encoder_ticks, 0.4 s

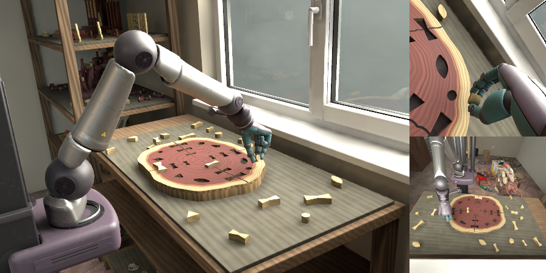R joints 24 34 31 92 -25 22 -2, 643 14 96, 3 -10 -99, 96 29 0, 18, tips 15 30 124, 24 61 126, 6 63 125, -10 43 56, -22 41 51. Torso joints 516. Base. Camera -94 -978 582, 46 83 -31, 86 -50 -6
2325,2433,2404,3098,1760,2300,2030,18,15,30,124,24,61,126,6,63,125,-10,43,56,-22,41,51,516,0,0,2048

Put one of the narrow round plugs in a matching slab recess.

2059,2400,2086,3121,1527,2235,2223,2,17,42,121,23,53,123,6,59,123,-10,43,56,-21,41,51,516,0,0,2048
